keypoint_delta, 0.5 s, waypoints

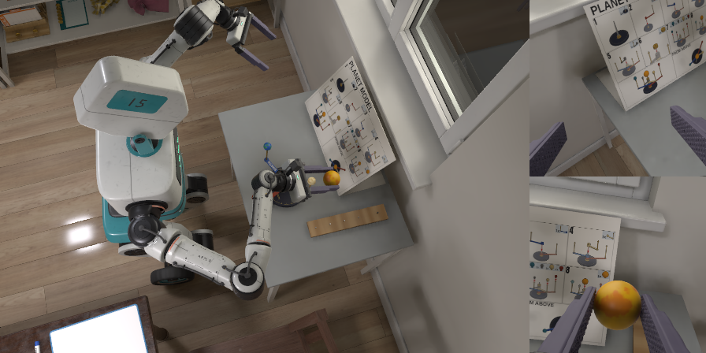R 253 1393 521, 86 46 22, 25 0 -97, 54. L 47 1380 1001, 72 68 -17, -20 -4 -98, 128. Base. Camera 1646, 2 93 35, 100 -3 0

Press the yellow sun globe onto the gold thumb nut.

R407520543500501493497501513 L500500500 B500500500
